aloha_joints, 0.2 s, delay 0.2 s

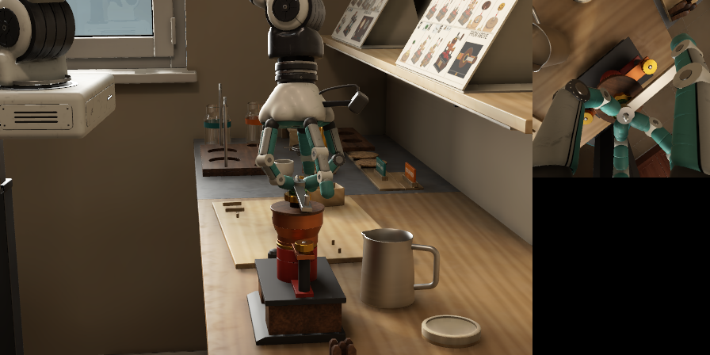R joints 34 32 100 -16 41 153, 516 -362 196, 0 -22 -98, -100 -7 1, 14, tips 0 -15 132, 91 -30 145, 11 13 132, -8 10 131, -99 -33 140. Torso joints 761. Base. Camera 472 -1559 488, 0 97 -22, 100 0 -1
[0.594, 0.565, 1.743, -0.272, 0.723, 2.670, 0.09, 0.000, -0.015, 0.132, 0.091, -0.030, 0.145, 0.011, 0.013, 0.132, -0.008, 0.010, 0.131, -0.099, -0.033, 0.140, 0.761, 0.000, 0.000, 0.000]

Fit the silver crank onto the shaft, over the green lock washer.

[0.596, 0.570, 1.737, -0.267, 0.733, 2.664, 0.10, 0.000, -0.016, 0.132, 0.091, -0.030, 0.145, 0.012, 0.014, 0.133, -0.009, 0.010, 0.131, -0.100, -0.033, 0.140, 0.761, 0.000, 0.000, 0.000]
